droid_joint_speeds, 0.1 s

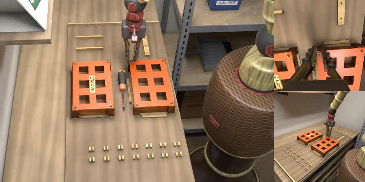R joints 47 12 36 97 1 34 67, 383 -373 91, 1 0 -100, -91 42 -1, 15. Torso joints 296. Base. Camera 978 623 1208, -35 -55 -75, -87 48 5

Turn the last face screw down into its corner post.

[-0.02, 0.02, 0.00, -0.03, 0.02, 0.03, -2.23, 0.89, 0.000, 0.000, 0.000, 0.00]
